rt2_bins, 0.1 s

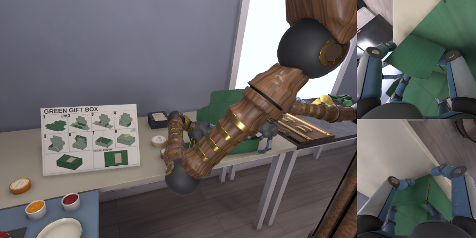R 504 -88 47, 39 2 -92, -4 100 0, 26, tips 0 -20 179, 65 0 178, 2 26 174, -108 0 181. L 562 130 50, -5 -82 -57, 4 57 -82, 53, tips 0 42 178, 83 1 184, 0 -30 179, -103 -1 181. Base. Camera -239 662 632, 84 -32 -44, -34 -94 4

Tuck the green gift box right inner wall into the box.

0 128 128 129 127 124 121 221 128 128 128 128 128 128 128 128 128 128 128 128 128 128 128 128 128 128 168 128 128 128 128 128 128 128 128 128 128 128 128 128 128 128
